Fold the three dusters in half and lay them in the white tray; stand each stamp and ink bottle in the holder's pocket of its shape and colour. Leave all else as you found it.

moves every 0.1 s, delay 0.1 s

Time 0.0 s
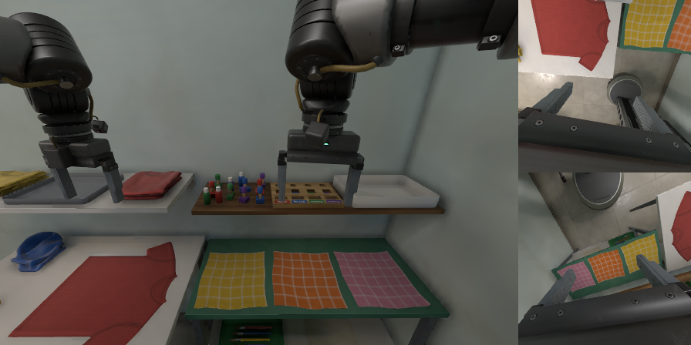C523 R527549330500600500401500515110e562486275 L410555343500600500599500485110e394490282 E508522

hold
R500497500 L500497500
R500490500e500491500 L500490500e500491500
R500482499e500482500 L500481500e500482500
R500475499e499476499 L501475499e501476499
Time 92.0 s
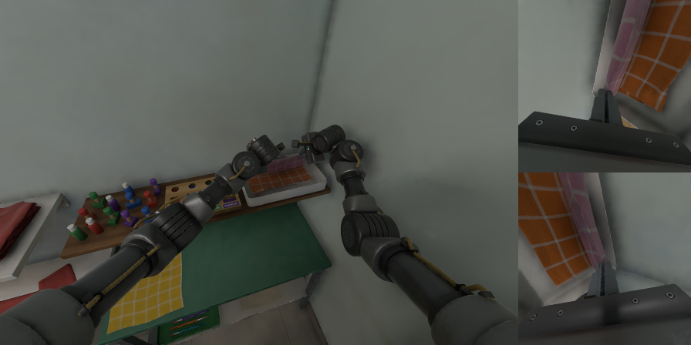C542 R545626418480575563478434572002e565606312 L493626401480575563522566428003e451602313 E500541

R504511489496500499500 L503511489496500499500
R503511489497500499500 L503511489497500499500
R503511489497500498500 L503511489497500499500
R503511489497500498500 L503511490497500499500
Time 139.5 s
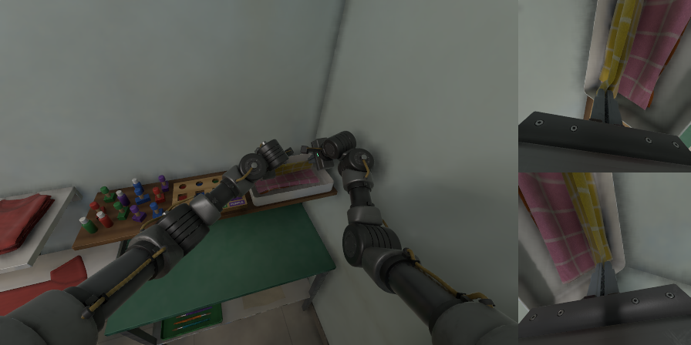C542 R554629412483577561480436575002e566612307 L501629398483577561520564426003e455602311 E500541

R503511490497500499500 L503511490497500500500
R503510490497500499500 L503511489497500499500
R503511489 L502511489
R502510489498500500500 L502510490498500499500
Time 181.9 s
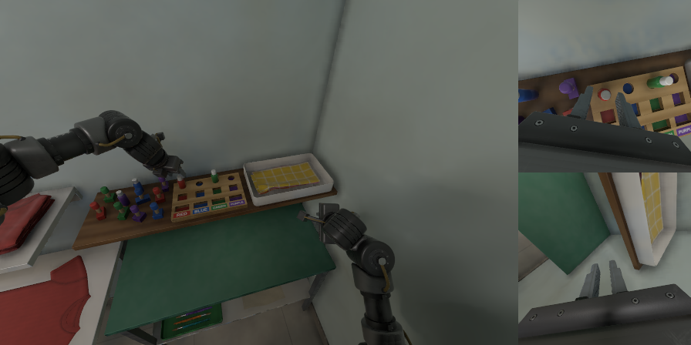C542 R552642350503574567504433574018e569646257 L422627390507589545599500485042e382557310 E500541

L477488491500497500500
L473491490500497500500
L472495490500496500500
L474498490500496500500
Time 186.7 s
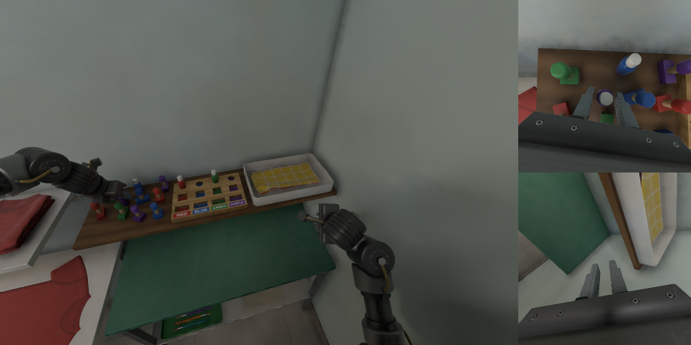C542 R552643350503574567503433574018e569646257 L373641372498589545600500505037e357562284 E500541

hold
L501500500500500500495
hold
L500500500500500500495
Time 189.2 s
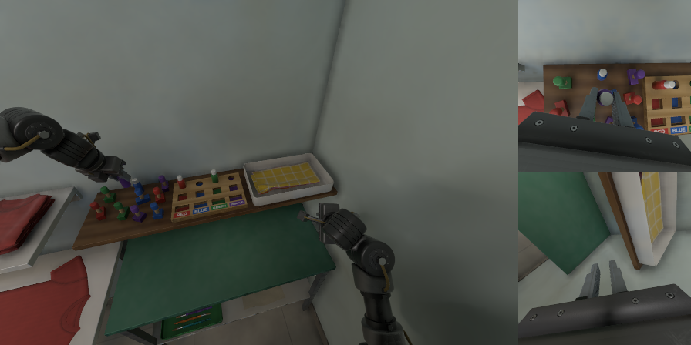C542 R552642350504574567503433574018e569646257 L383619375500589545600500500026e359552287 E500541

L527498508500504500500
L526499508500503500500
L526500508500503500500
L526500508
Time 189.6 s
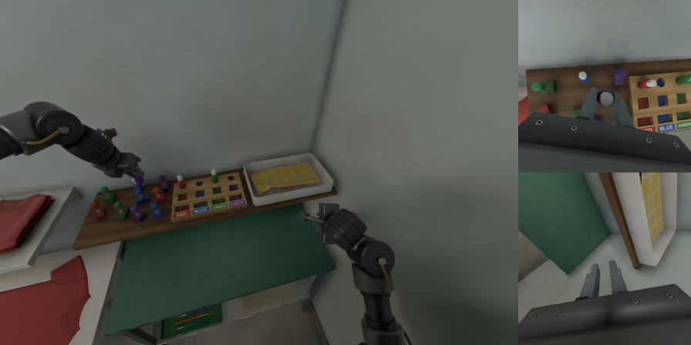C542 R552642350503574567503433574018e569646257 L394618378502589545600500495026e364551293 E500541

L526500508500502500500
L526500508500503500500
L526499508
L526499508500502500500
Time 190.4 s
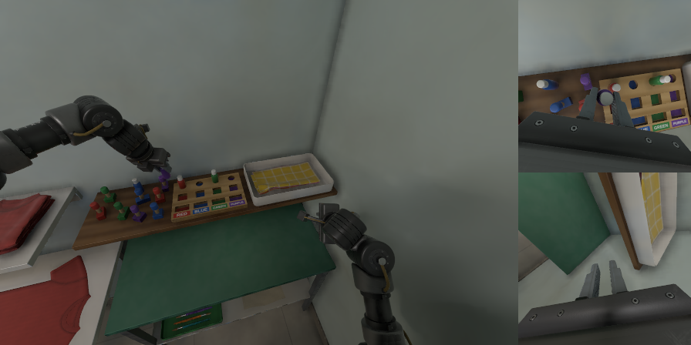C542 R552642350504574567503433574018e569646257 L416618385505589545599500489026e376552305 E500541

L526500508500502500500
L526499508
L526499508500502500500
L526499508
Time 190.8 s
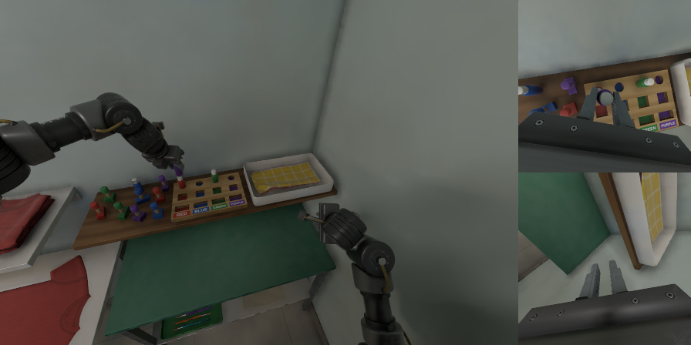C542 R552642350504574567503433574018e569646257 L427618389506589545599500487026e383550311 E500541

L526499508500502500500
L527500508
L526500508500502500500
L526499508
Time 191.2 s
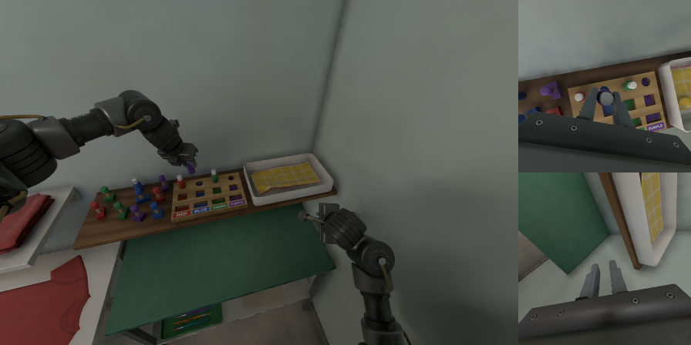C542 R552642350504574567503433574018e569646257 L438618392507589544599500485026e392551316 E500541

L526499508501502500500
L526500508501502500500
L525500508500502500500
L525500508500502500500
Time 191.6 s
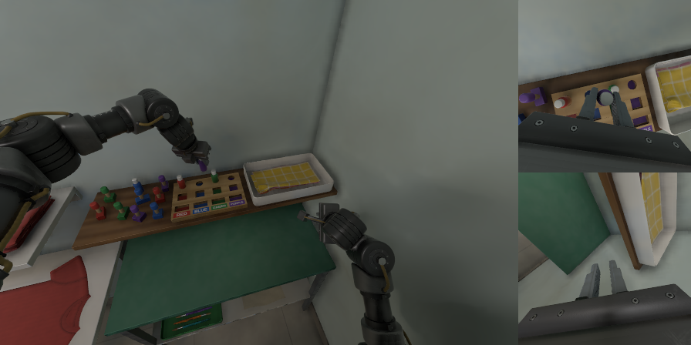C542 R552642350504574567503433574018e569646257 L448618396508589545598500482026e401551320 E500541

L526500508500502500500
L526501508500503500500e526497508
L526502508500503500500
L526504508501503500500
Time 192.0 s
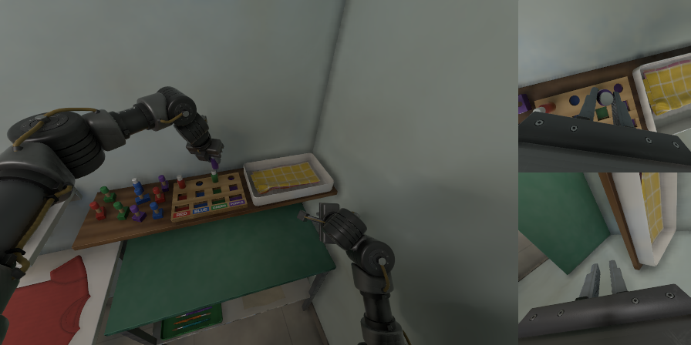C542 R552642350503574567503433574018e568646257 L459618399510589544598500478026e411550323 E500541

L526507508501503500500
L522512506500503500500
L517516505
L510521503
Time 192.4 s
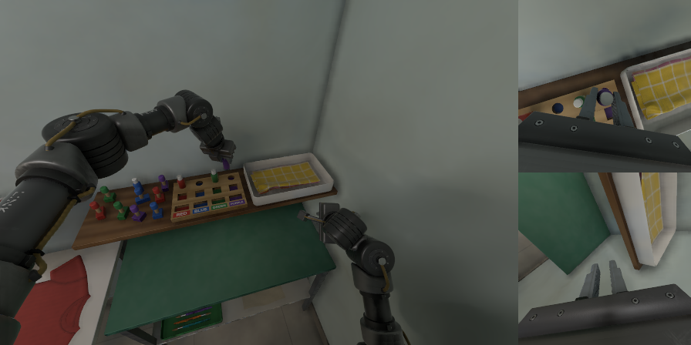C542 R552642350503574567503433574018e568646257 L469622402511589544597500474026e422552325 E500541

L505524502
L502523501
L500519500
L500514499
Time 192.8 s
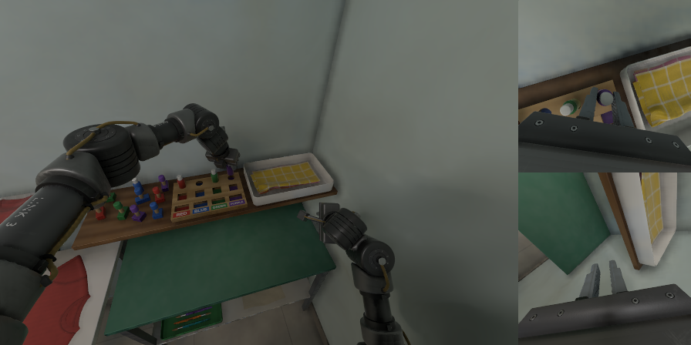C542 R552642350503574567503433574018e568646257 L471631403512589544597500474026e426558326 E500541

L500509499
L500504500
hold
hold
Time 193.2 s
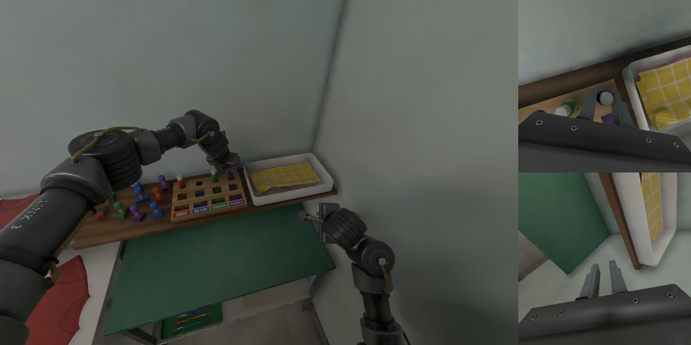C542 R552642350503574567503433574018e568646257 L471635403512589544597500474026e426561326 E500541

hold
L500502500
L500503500500500499500
L501503500
L500502500
L500502499
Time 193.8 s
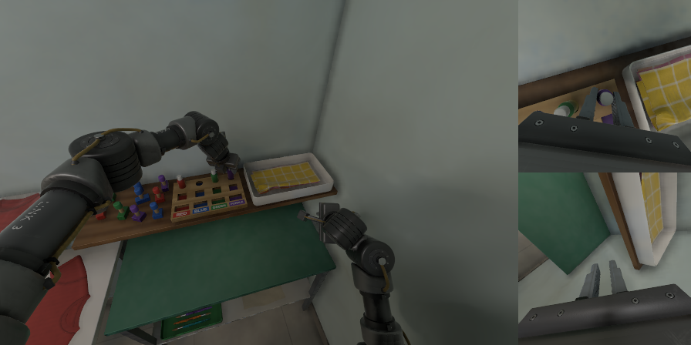C542 R552642350503574567503433574018e568646257 L471636403512589544597499474026e426561326 E500541

L500502499
L500503500
L500503500
L500504500
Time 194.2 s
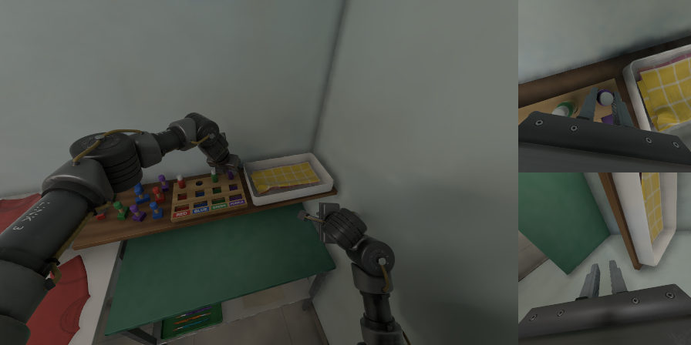C542 R552642350503574567503433574018e568646257 L471637403512589544597499474026e426562326 E500541

L500504500
L500504500
L500503499
L500502499
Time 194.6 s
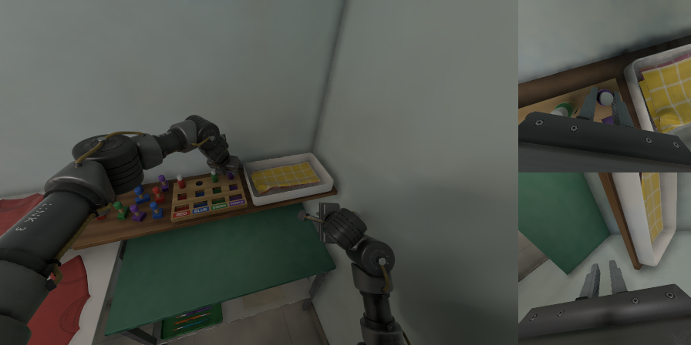C542 R552642350503574567503433574018e568646257 L471638403512589544597499474026e426563326 E500541

L500502500
L500502500500500500500
hold
hold
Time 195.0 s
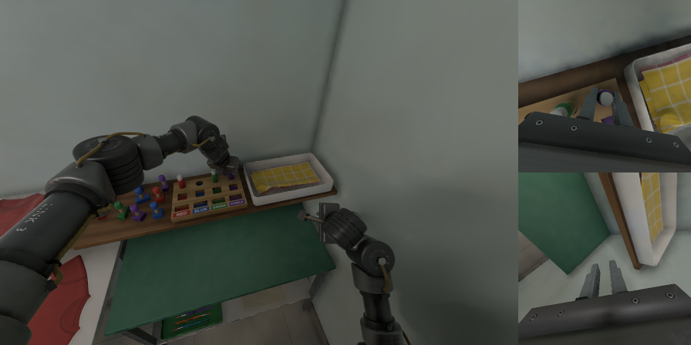C542 R552642350503574567503433574018e568646257 L471639404512589544597499474026e426564326 E500541

L500502500500500500516
hold
hold
hold
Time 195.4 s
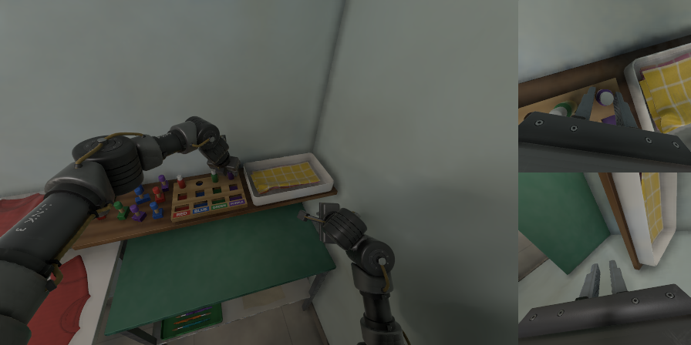C542 R552642350503574567503433574018e568646257 L471639403512589544597500474040e426564326 E500541

hold
hold
L500499499
L500494500e501493501
L500488500
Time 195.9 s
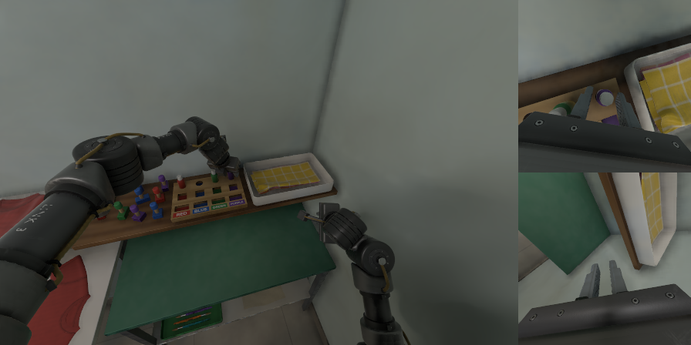C542 R552642350503574567503433574018e568646257 L471639403512589544597500474042e426564326 E500541

L500479500
L498474499
L495472499499500500500
L490476498499500501500
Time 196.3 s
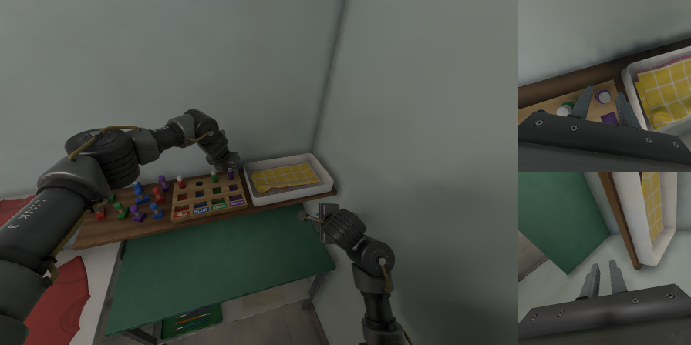C542 R552642350503574567504433574018e569646257 L471632403512589544597500474042e424559326 E500541

L482480497499497501500
L475485496500495500500
L471491495500494500500
L470496495500494500500
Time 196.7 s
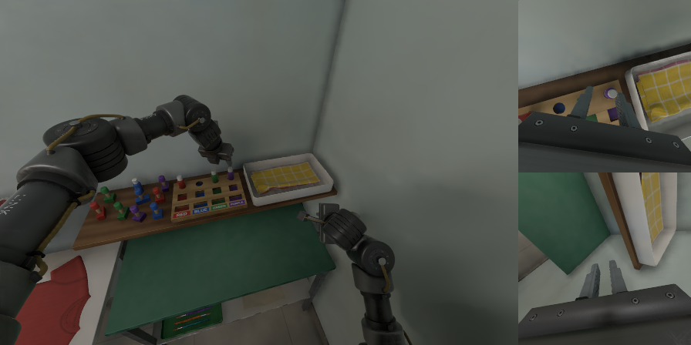C542 R552642350503574567504433574018e569646257 L464623402510589544597500478042e419554325 E500541

L471498496500495500500e479497496
L472499495499496500500e479495494
L472499495500496500500
L471500495500496500500
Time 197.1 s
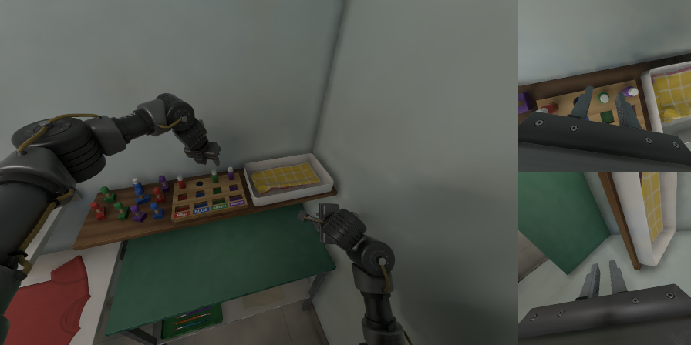C542 R552642350503574567503433574018e569646257 L452622400507589544599500485042e410553323 E500541

L471500495500497500500
L471500495500497500500
L471500495500497500500
L471500495500497500500
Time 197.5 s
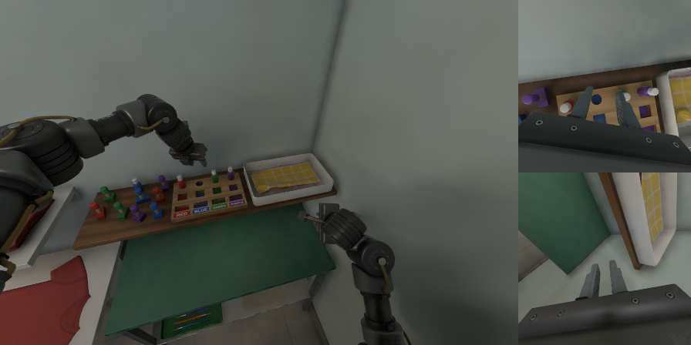C542 R552642350503574567503433574018e569646257 L440622398505589545599500490042e400553319 E500541

L471500495500497500500
L471500495500497500500
L470500495500497500500
L470500495e482497491
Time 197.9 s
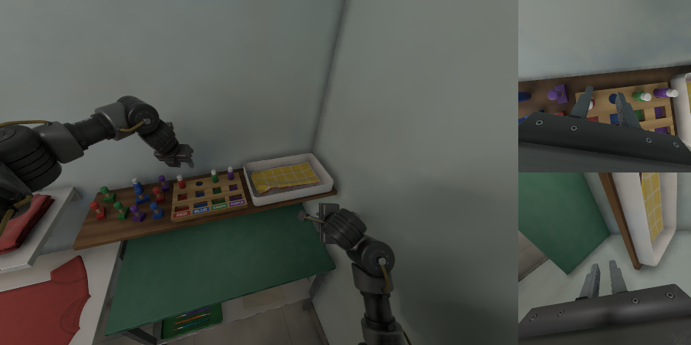C542 R552642350503574567503433574018e569646257 L428622396503589545600500494042e391553315 E500541

L471500495500498500500
L471499495500497500500
L471500495
L471500495499498500500
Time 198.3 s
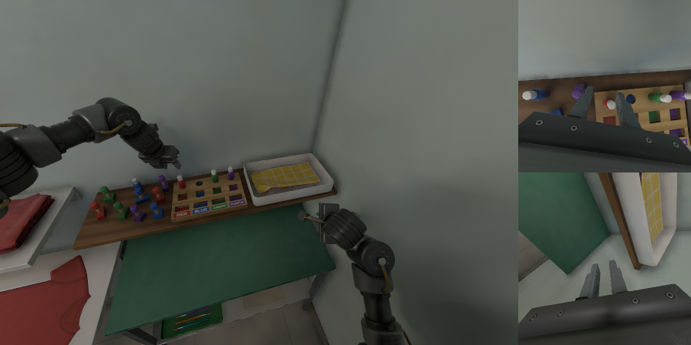C542 R552642350503574567503433574018e569646257 L416622394501589545600500498042e384553311 E500541

L471500495500497500500
L471499495500497500500
L471500495500497500500
L472500496
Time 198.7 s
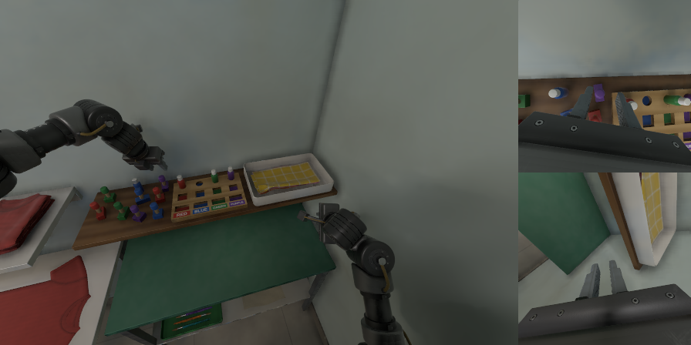C542 R552642350503574567503433574018e569646257 L404622392500589545600500501042e378553306 E500541

L472500496500498501500
L472500495500497501500e489497490
L474502495500497500500e490497491
L474505495500497500500
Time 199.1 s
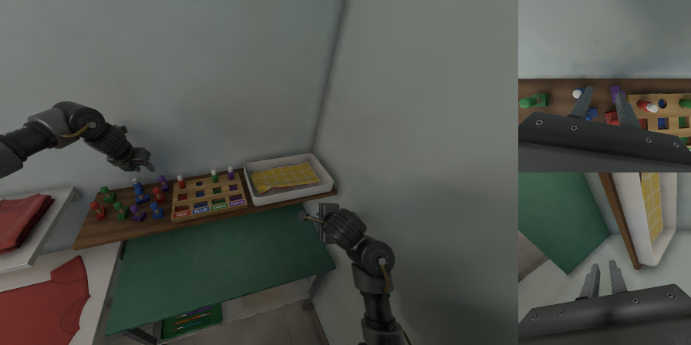C542 R552642350503574567503433574018e569646257 L392622390498589545600500505042e373553302 E500541

L477508496500498500500
L481510497500498500500
L487508498
L492505498500499500500
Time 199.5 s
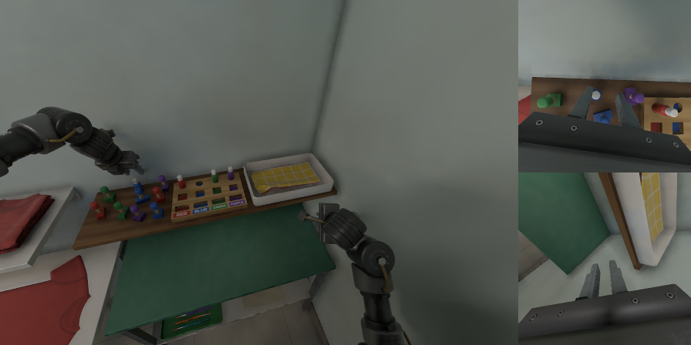C542 R552642350503574567503433574018e569646257 L382625389496589545600500508042e369554299 E500541

L496502499
hold
L500500500
hold
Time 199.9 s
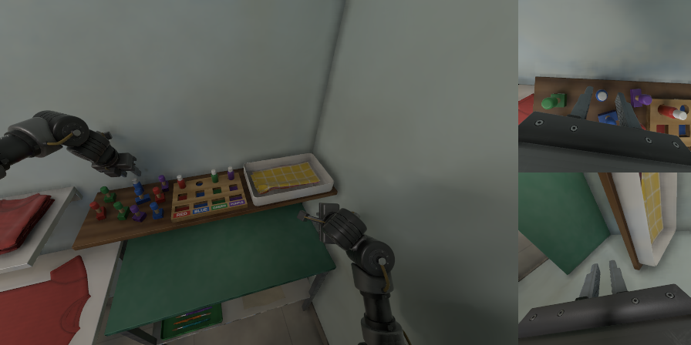C542 R552642350503574567503433574018e568646257 L380626388496589545600500509042e368555299 E500541

hold
L500502500
L500505499
L500509499
L500511500
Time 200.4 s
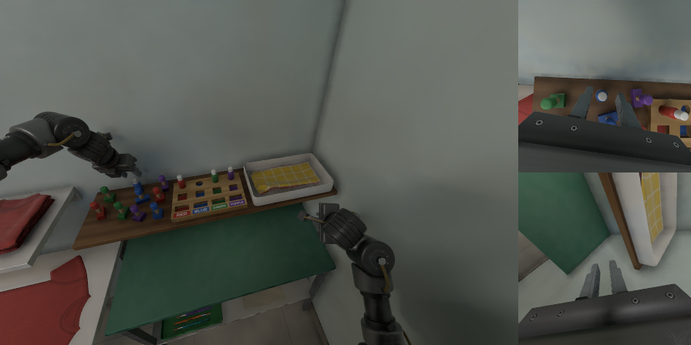C542 R552642350503574567503433574018e568646257 L380628388496589545600500509042e369556299 E500541

L501512500
L501512500
L500512500
L500512500
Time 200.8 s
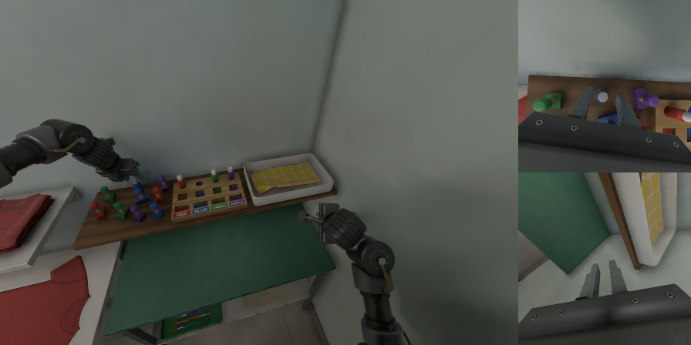C542 R552642350503574567503433574018e569646257 L380633388496589544600500509042e369558299 E500541

L500512499501500500500
L500512499
L500510500
L500509500
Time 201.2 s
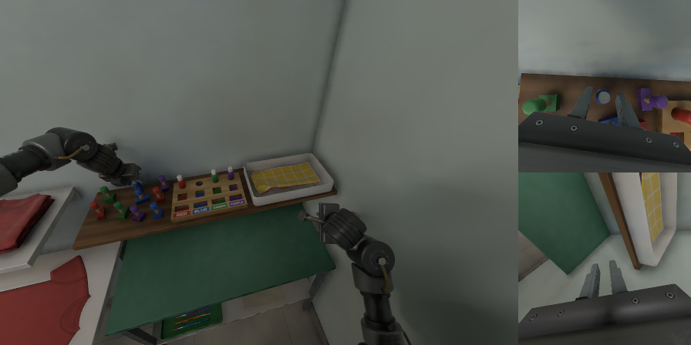C542 R552642350503574567503433574018e568646257 L380638388496589545600500509042e369561298 E500541

L500506500
L501504500
hold
hold
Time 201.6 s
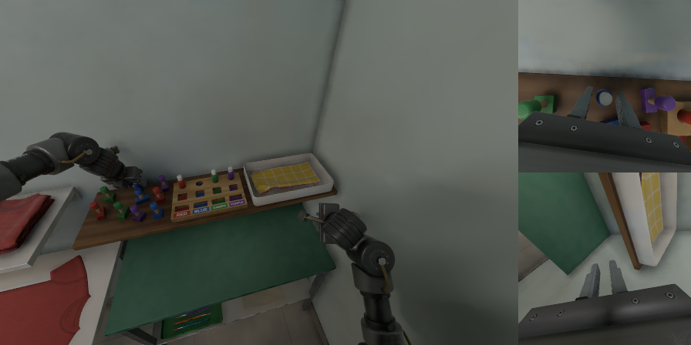C542 R552642350503574567503433574018e568646257 L380641388496589545600500509042e369563299 E500541

hold
L500500500500500500495
hold
L500500500500500500495
hold
L500500500500500500495
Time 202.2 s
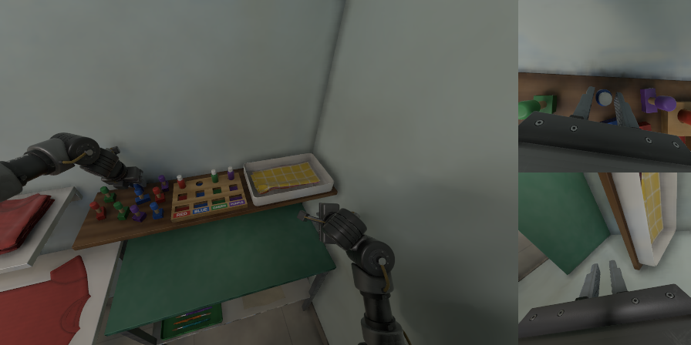C542 R552642350503574567503433574018e569646257 L380641388496589545600500509037e369563299 E500541

hold
L500499500500500500495
L500499499500500500495
hold
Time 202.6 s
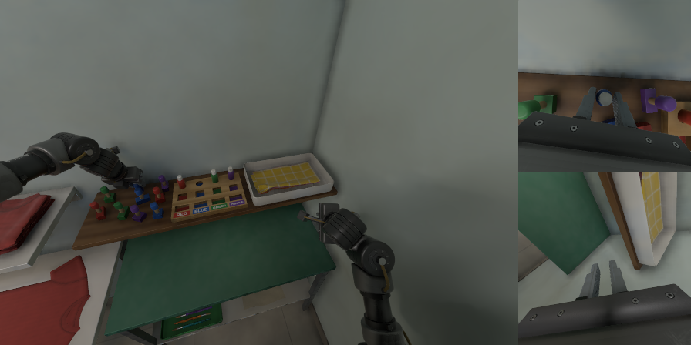C542 R552642350503574567503433574018e569646257 L380641388496589545600500509027e369563299 E500541

L500500500500500500495
hold
L501500500500500500495
L501500500500500500504
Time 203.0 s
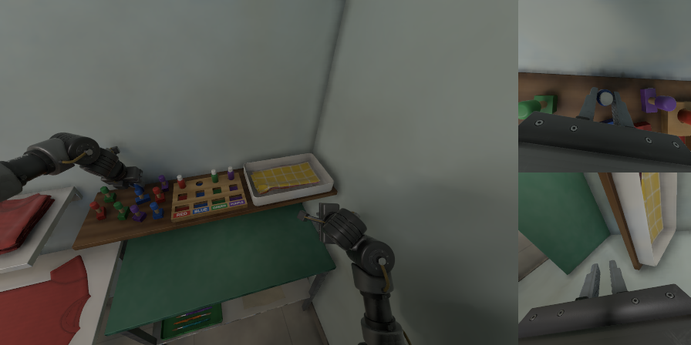C542 R552642350503574567503433574018e568646257 L380641388496589545600500509026e369563299 E500541

hold
hold
L500495500
L500489500
L500481500
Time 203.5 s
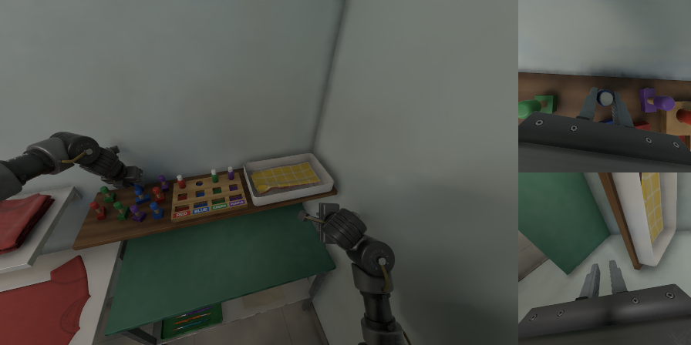C542 R552642350503574567503433574018e569646257 L380640388496589545600500509026e369563299 E500541

L500475499
L500473500e498483499
L502473500
L505474500
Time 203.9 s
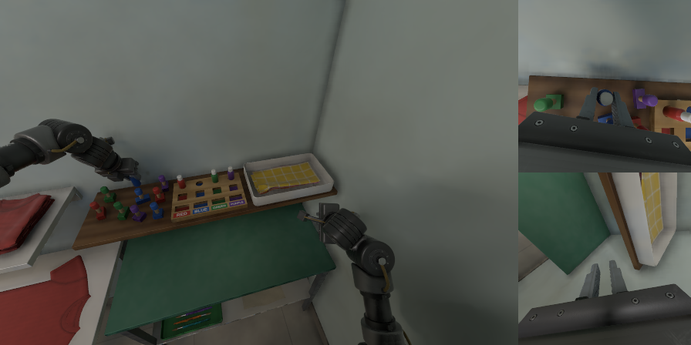C542 R552642350503574567503433574018e569646257 L380630388496589545600500509026e368558298 E500541

L509475501
L513480502500501500500
L517485502500502500500
L522490502500503500500
